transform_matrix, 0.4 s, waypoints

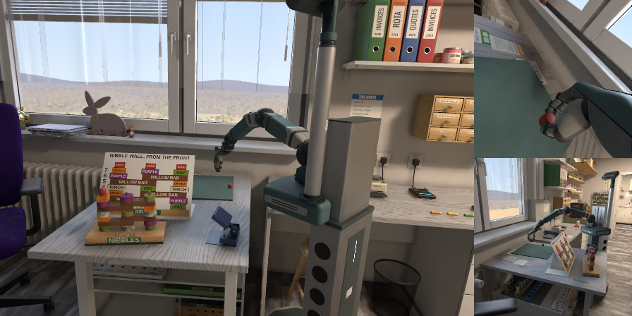R 801 -176 845, 2 5 -100, 95 -32 0, 17, tips 15 29 124, 24 62 125, 6 61 125. Base. Camera -547 1021 1341, 69 -69 -23, -70 -71 4
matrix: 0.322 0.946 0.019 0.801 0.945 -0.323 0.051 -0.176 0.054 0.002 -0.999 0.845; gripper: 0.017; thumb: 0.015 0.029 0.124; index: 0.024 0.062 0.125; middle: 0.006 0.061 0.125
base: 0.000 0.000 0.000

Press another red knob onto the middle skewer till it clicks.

matrix: 0.270 0.963 0.020 0.782 0.961 -0.271 0.050 -0.132 0.053 0.005 -0.999 0.930; gripper: 0.002; thumb: 0.018 0.059 0.111; index: 0.021 0.046 0.119; middle: 0.006 0.046 0.117
